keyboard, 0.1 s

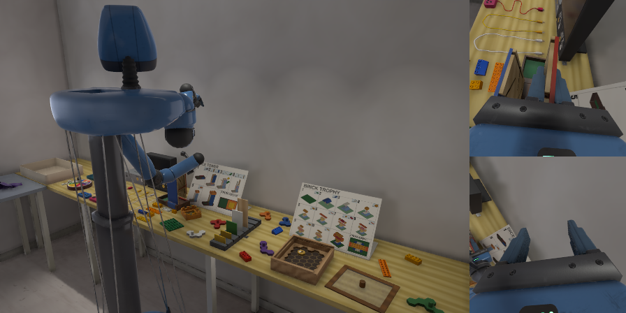R -238 246 2043, 18 60 78, 62 -69 38, 70. L -362 656 1994, -60 58 54, 67 -1 75, 16. Base. Camera 881, 0 26 96, 100 1 0

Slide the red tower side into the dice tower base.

L> x16
